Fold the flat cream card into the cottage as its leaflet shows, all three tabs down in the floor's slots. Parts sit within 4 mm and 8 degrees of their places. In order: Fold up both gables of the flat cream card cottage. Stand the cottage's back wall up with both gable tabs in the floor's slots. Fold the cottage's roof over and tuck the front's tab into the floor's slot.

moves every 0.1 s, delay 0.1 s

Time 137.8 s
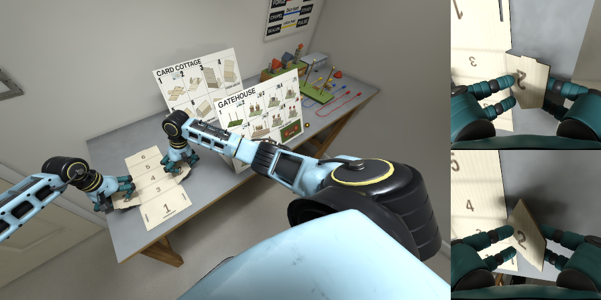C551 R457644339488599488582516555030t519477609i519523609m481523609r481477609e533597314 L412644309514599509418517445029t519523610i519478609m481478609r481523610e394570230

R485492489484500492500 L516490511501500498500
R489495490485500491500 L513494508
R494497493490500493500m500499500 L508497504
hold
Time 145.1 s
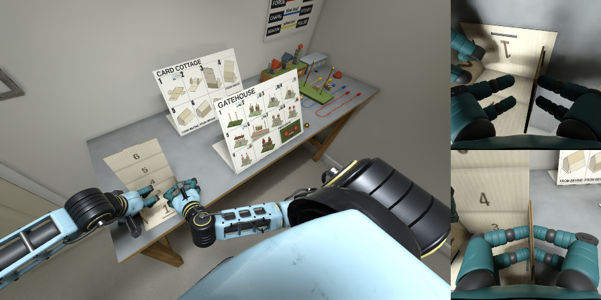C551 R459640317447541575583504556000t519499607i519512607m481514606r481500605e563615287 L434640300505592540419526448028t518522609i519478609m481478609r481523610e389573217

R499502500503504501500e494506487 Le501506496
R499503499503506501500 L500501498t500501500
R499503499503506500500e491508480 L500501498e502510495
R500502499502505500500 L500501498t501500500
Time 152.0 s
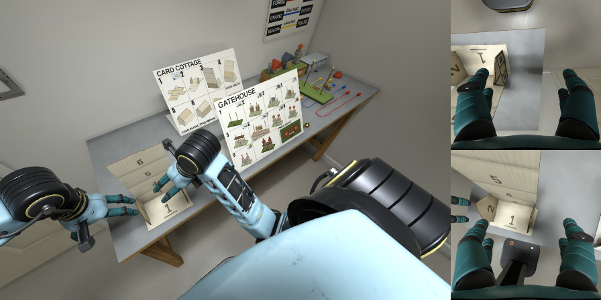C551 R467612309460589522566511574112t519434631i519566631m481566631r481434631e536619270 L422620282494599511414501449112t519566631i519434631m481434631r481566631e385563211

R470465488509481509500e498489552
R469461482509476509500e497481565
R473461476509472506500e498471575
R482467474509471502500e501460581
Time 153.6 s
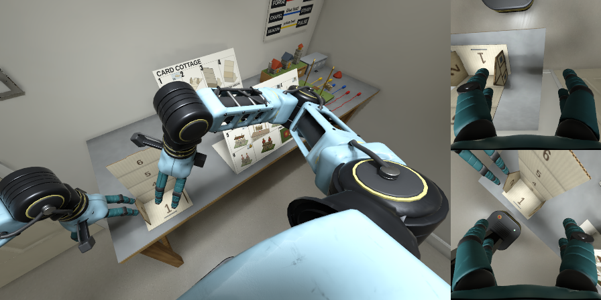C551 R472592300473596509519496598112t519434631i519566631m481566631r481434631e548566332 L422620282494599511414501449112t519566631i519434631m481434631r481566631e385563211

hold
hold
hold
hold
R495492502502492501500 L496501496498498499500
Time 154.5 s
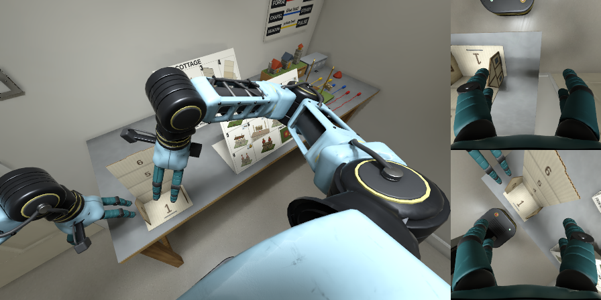C551 R469588302472596509502491600112t519434631i519566631m481566631r481434631e546564332 L420621280496600507416500446112t519566631i519434631m481434631r481566631e385563210

R476486512509477499500 L490519502495499499500
R475488514509479498500 L490524506496500499500
R474490517508481497500 L490527507496500499500
R473491519507484496500 L491527507
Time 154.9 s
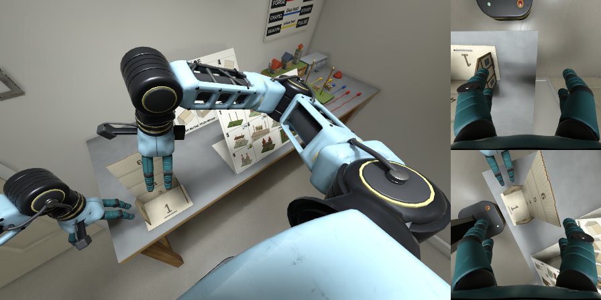C551 R461583307472595511476482595112t519434631i519566631m481566631r481434631e540561332 L416628281498600501417499445112t519566631i519434631m481434631r481566631e385565211

R471492522507486496500 L493525506498500500500
R470493525507488495500 L496522505
R469493527507489495500 L499520503
R468494530507491494500 L500517503
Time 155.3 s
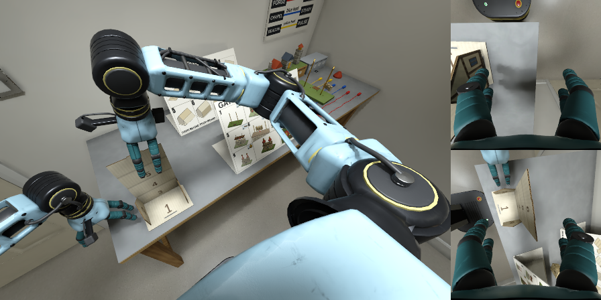C551 R451580315476596514459477588112t519434631i519566631m481566631r481434631e532557331 L414636283498600498416497445112t519566631i519434631m481434631r481566631e387569214

R466495532507492494500 L502516503
R464497535507494493500 L503514503
R466498535506496493500 L504512503
R476499526505498495500 L504508502
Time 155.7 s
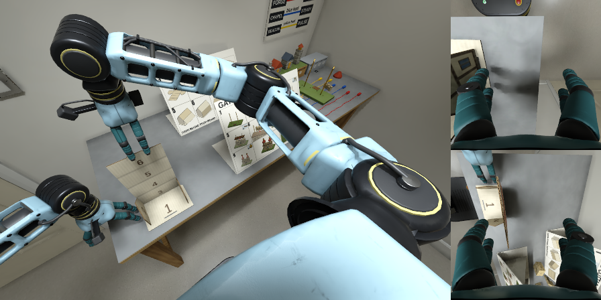C551 R439579326483597518448476582112t519434631i519566631m481566631r481434631e521552328 L414642285498600498416497445112t519566631i519434631m481434631r481566631e388571216

L503504500
hold
hold
R502499500
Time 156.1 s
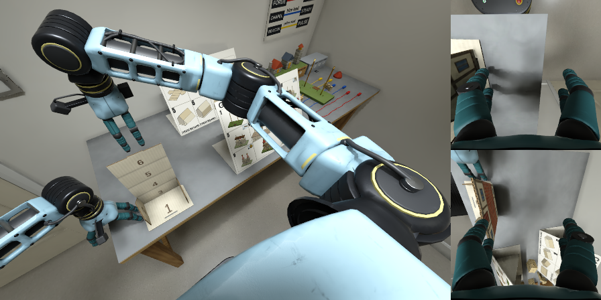C551 R434579331486597521446475581112t519434631i519566631m481566631r481434631e515549325 L415644285498600498416497445112t519566631i519434631m481434631r481566631e389572216

hold
R500504502 L502502501
R499511505499501500500e500502500 L506507504e503501508
R499517507 L508510505
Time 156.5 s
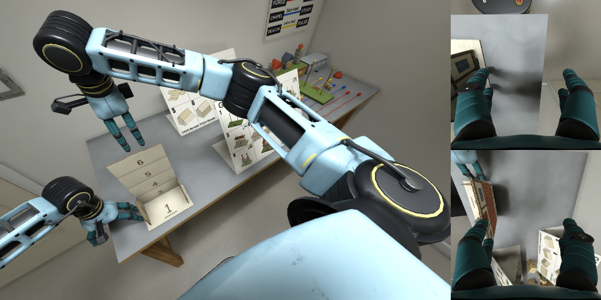C551 R434579332486597521447474581112t519434631i519566631m481566631r481434631e515549325 L415644285498600498416497445112t519566631i519434631m481434631r481566631e389572216

R500518506 L507511505
R501517502499500500500 L504510502
R503514497499500500500 L501510499
R506512492 L500507498
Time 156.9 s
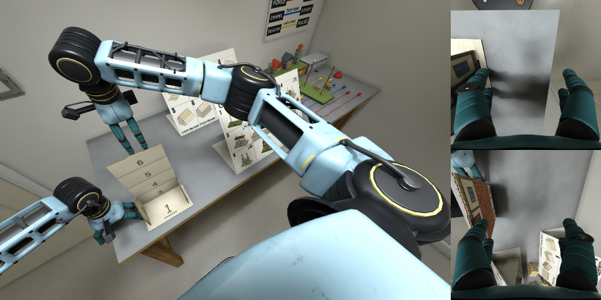C551 R434586333487597520447476581112t519434631i519566631m481566631r481434631e515551325 L417648287498600498416497445112t519566631i519434631m481434631r481566631e390573219

R508511488499500499500 L499505498
R513510481498500499500
R519510472
R525510464498500499500
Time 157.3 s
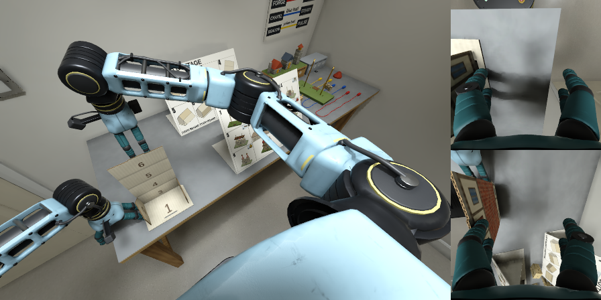C551 R436590329487597519447477582112t519434631i519566631m481566631r481434631e517554326 L417649287499600500416499445112t519566631i519432631m481432630r481566631e390574219

R529512459e515511506 L501503499i500502501m500502501
R530517456e515512505 Li500503501m500503501
R530523455
R529530456
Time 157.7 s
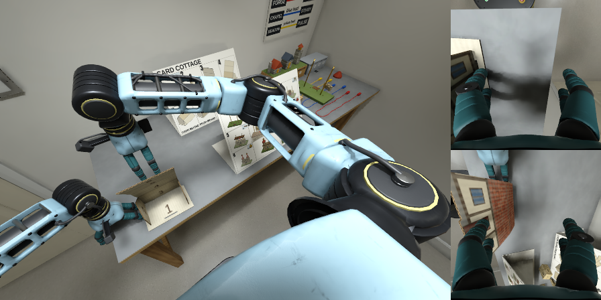C551 R445594315487597518447478582112t519435631i519566631m481566631r481434632e522558328 L417649287499600500416499445112t519566631i519432630m481432630r481566631e390574218

R528536457500500499500 Li500503501m500505502
R525542463501500500500 Li500504502
R521548469503500501500 Lm500505502
R515550478504500503500t500498499 Lm500506502
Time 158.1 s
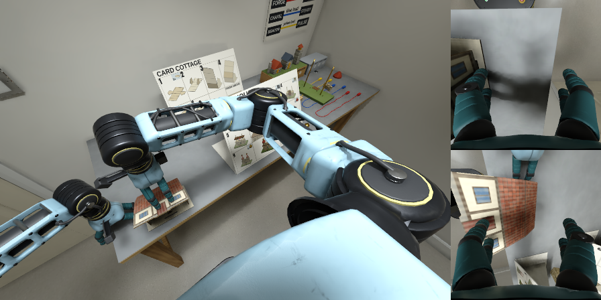C551 R454607302487597519447477582112t519435631i519566631m481566631r481435632e526565328 L417649287499600500416499445112t519566631i519433631m481432630r481566631e390574218

R509550486506500504500r500499499e507520497
R504546494507500505500t500499500r500498499
R501540499507500505500t500500501 Li500504502
R497533505504499503500r500497499 Lm500506503
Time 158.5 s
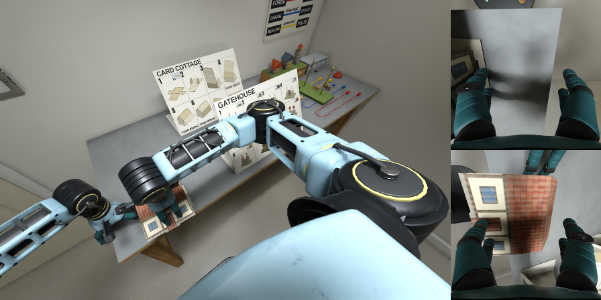C551 R456623297483595526449469580112t519433631i519566631m481566631r481435631e528572327 L417649287500600500416499445112t519566631i519433631m481433630r481566631e390574219

R493527511499499500500t500501500 Li500505502
R490522516494500496500 Li500505501
R489519517489500494500 Lm500507503
R490516516486500491500t500501500
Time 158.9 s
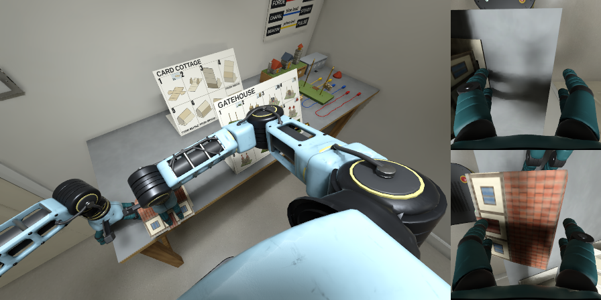C551 R454633301484596524448471580112t519433631i519566631m481566631r481432630e529576326 L417649287500600500416499445112t519566631i519434631m481433631r481566631e390574219

R491515515483500490500r500501500 Lm500507502
R493511511485500491500t500502501r500502501
R496507506490500494500r500503501
Rt500503501
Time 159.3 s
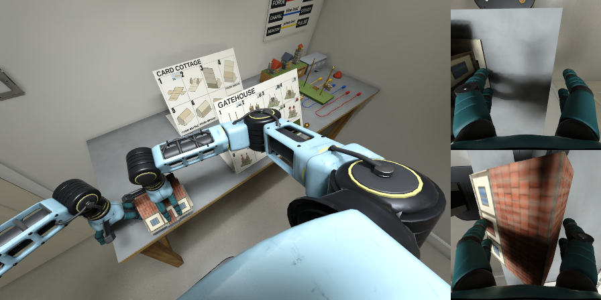C551 R451638305495600506446492584112t519433630i519566631m481566631r481432630e527577325 L417649287499600500416499445112t519566631i519434631m481434631r481566631e390574218

Rr500503501 Li500504502
R500500500
hold
Ri500494500m500493501
